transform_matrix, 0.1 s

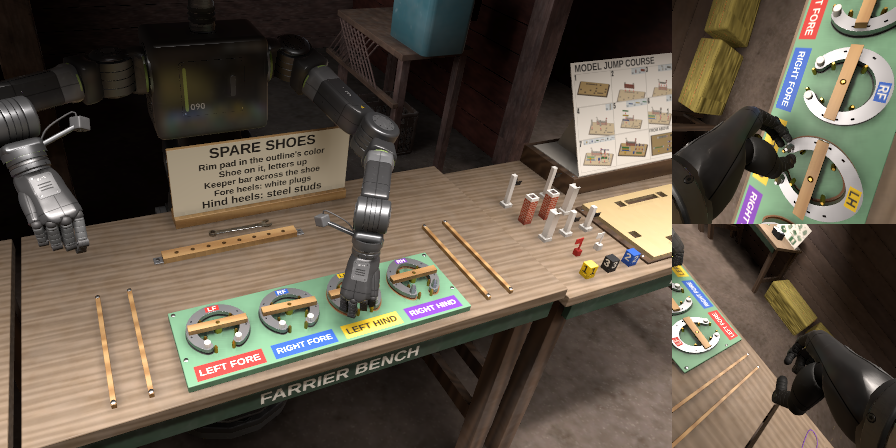R 524 -357 301, 0 1 -100, 94 35 0, 10, tips 17 29 106, 17 65 108, 7 43 74, -10 40 66, -22 39 59. L 582 165 58, -30 23 -93, -73 57 37, 18, tips 15 -30 124, 23 -63 125, 6 -63 125, -10 -40 66, -21 -39 60. Base. Camera 1366 -294 920, -72 37 -59, 41 91 7
right matrix: -0.345 0.938 -0.002 0.524 0.938 0.345 0.007 -0.357 0.007 0.001 -1.000 0.301; gripper: 0.010; thumb: 0.017 0.029 0.106; index: 0.017 0.065 0.108; middle: 0.007 0.043 0.074; ring: -0.010 0.040 0.066; little: -0.022 0.039 0.059
left matrix: -0.611 -0.735 -0.295 0.582 -0.792 0.566 0.229 0.165 -0.001 0.374 -0.928 0.058; gripper: 0.018; thumb: 0.015 -0.030 0.124; index: 0.023 -0.063 0.125; middle: 0.006 -0.063 0.125; ring: -0.010 -0.040 0.066; little: -0.021 -0.039 0.060
base: 0.000 0.000 0.000

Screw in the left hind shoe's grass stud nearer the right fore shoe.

right matrix: -0.345 0.938 -0.002 0.524 0.938 0.345 0.006 -0.357 0.007 0.001 -1.000 0.301; ring: -0.010 0.041 0.066; little: -0.021 0.039 0.059
left matrix: -0.611 -0.735 -0.294 0.583 -0.791 0.567 0.229 0.165 -0.002 0.373 -0.928 0.056; gripper: 0.017; little: -0.021 -0.040 0.060
